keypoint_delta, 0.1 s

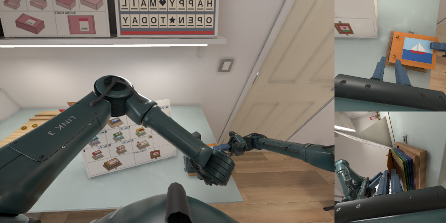R 241 492 311, -98 14 -12, 14 99 1, 6. L 111 445 223, -2 87 49, 100 1 3, 24. Base. Head 4 39. Camera 557, 0 63 78, 100 0 0

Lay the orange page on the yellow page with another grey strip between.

R500500500498489500502512500 B500500500 E500499
